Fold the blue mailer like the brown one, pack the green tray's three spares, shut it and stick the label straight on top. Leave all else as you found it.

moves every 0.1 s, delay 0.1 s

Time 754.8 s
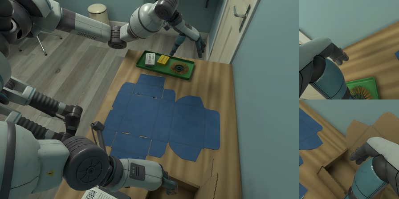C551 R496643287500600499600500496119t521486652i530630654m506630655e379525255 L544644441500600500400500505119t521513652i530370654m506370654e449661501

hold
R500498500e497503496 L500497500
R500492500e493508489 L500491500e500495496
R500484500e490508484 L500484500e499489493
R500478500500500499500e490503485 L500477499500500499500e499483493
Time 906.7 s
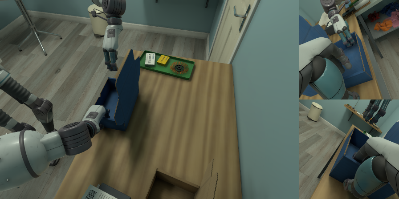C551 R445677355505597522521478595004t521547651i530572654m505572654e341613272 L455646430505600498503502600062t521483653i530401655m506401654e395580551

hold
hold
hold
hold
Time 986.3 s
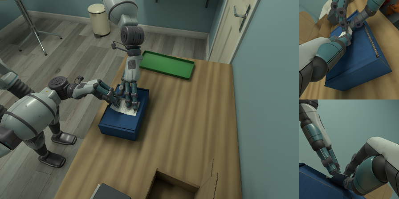C551 R460657373582551472548414484000t521548653i530567653m505567654e350641290 L482668400518598495505504600036t572372592i538322618m506309625e432567520

Ri500502501m500502500
Rt500499500i500502500m500502500 Li502505505m500505505
Rt500496500i500505500m500506500 Lm500505505
Rt500494500i500505500m500506500 Lm500505505
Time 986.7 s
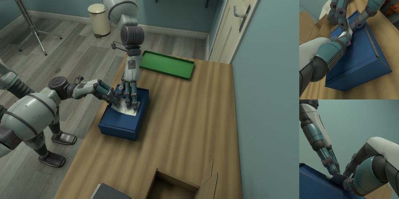C551 R460657373582551472548414484004t522545653i530570654m505570654e350641290 L482668400518598495505504600035t572372592i538323619m506310625e432567520

Rt500494500i500505501 Lm500506506
Rt500495500 Li502504505m500505506
hold
R500499500
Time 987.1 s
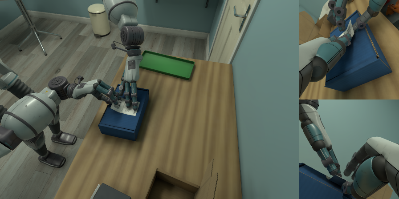C551 R460657373582550472548414484016t521538653i530575655m505575654e350641290 L482668400518598495505504600035t572372592i538323620m506310625e432567520

R497498501 Li502504504
R492498502 Lm500505506
R486498503t499502500
R482498505t499503499
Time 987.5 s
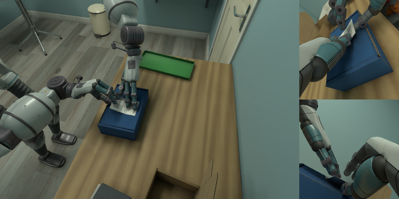C551 R458656373582550472548414484017t522537654i530575655m505575654e348642290 L482668400518598495506504600035t572372592i540323620m508310626e431567520

R479497506e493501497 L501499502m497505506
R476495506t499503499 L499488502i498503504
R475491506 L488484504i497502503m497505505
R475490505500500500500t500502500 L468489507i498498499m499500500e496477510
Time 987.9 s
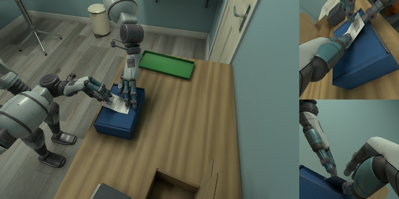C551 R448654376582551472548414484013t521541653i530575655m505575654e345643289 L480664401518598497506502600031t572372592i539326623m505315631e431564521

R475487505 L463500509i499497497m501496495e495484510
R477486505 L474510506i499498497
R484490504 L489514503i500497496m501497496
R494496502 L497514501i500497496
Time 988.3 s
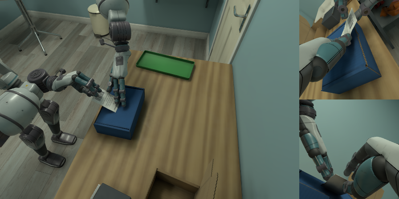C551 R439649378582550472548414484012t521542653i530575655m505575654e341643289 L468666403518598499505500600034t572372592i537324622m506311626e430560525

Rt500499500e503498499 L501503500i500498497
L500490499i500504504m500500501
L497485494i501499498
L493489485i501500499e507490488
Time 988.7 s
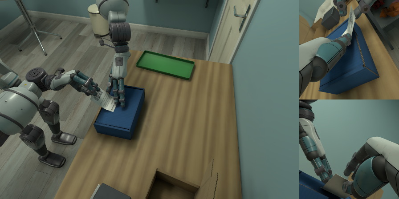C551 R439648378582550472548414484013t521541653i530575655m505575654e342643288 L468664403518598498505501600033t572372592i537328626m506310625e429560525

L491501483i501495494
Rt501500501 L494511488
L497514495
L499512500
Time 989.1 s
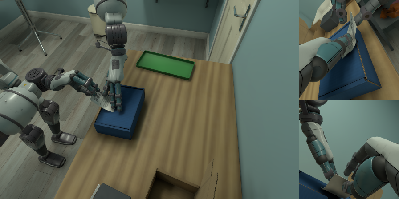C551 R439649378582550472548414484014t521540654i530575655m505575654e342643288 L465666397518598499505500600034t572372592i537325623m506310626e432560520

L501503501t499499500i500498496
L503491500i501498497m500499498
Rt501502499 L515486497t501500500i501498496m500501500
L534490492i500500499e507498486
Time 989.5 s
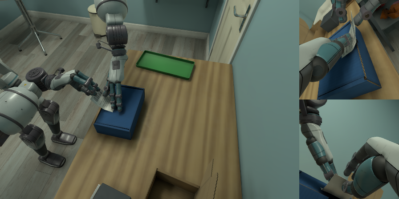C551 R439648378582550472548413484013t522541654i530575655m505575654e342643288 L468664397518598498505501600034t573372592i537325623m506310625e432560520

L538502491t502501500e509506481
L527511493i500500499e507511484
Rt500499500 L513514497t499500500i501495494e504510491
L503512500
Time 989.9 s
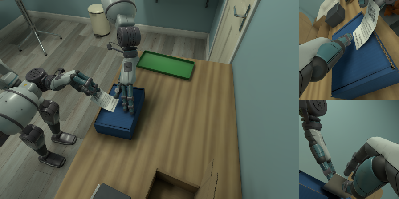C551 R439648378582550472548414484013t522541653i530575655m505575654e342643288 L479666394517599498506501600034t574373592i537326624m506311626e435563514

Rt499499500 L500504503i500496495
L500491503i501498496m500501502
L503486512m500501501
L508489529i501500499e489494522
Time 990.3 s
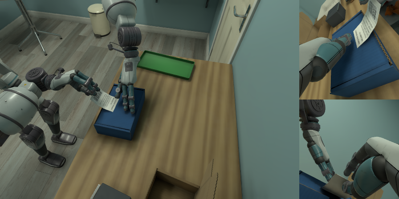C551 R439648378582550472548414484014t521541653i530575655m505575654e342643288 L480664396518598498506501600034t573372592i537325622m506311626e434563517

L508501536i500500499e488502523
L505511526i500500499m500499500e492507514
L502516511i500500499
L502512502i501495494
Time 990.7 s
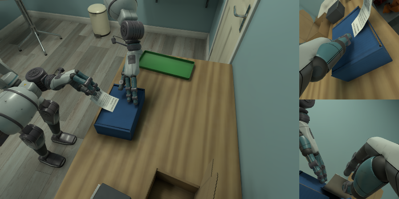C551 R439648378582550472548414484014t521540653i530575655m505575654e342643288 L482666407518598498506501600034t573372592i537327625m506310625e430565524

L500504501i500496494
L497493501i501496494
L486487503i501497495
L467489507i501499498e493480513
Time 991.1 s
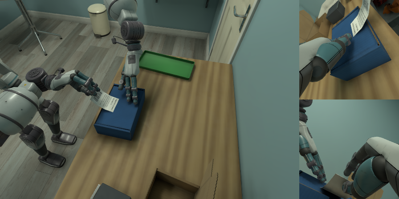C551 R439648378582550472548414484014t521540653i530575655m505575654e342643288 L480664407518598498505501600034t573372592i537325622m506310626e428564526

L461500509i500500499e492486514
L473509506i500500499
L488514503i500500499
L497513501i500495494
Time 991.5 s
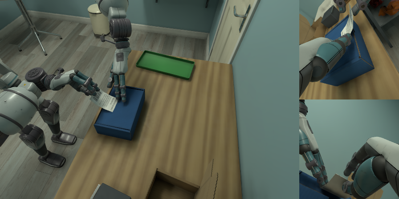C551 R438648378582550472548414484014t521540653i530575655m505575654e342643288 L468666410518598498505501600033t573372592i536327625m506310626e426561530

Rt500501500 L500510500i502495494
Li502496494
Rt501501500 Li502498496m500499498
Li503498496
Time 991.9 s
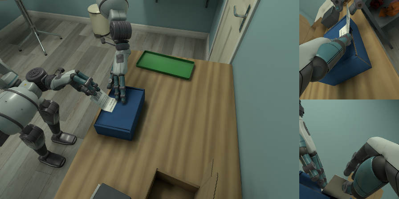C551 R439648378582550472548414484014t521541653i530575655m505575654e342643288 L468668410518598496505503600036t573372592i536323621m506309625e426563531

Li503499496m501500499
Li503499496m501502502
Rt500501500 Li502501499
Li501499497
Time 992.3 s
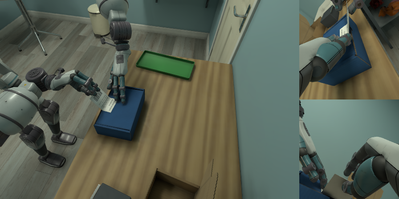C551 R439648378582550472548414484013t522541653i530575655m505575654e342643288 L468668410518598497505502600037t573372592i539322617m506309623e426562531

Li500501500
Li500501502m501503504
Rt499500500 Li499499502
Li499501503m501504505
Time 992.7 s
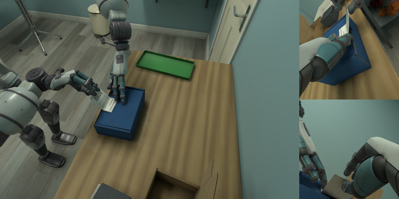C551 R439648378582550472548414484013t522541653i530575655m505575654e342643288 L468668410518598497505502600037t573372592i539321617m506309624e426562531

Li499501502
Rt500499500 Lm501504505
Li499502503m501504505
hold
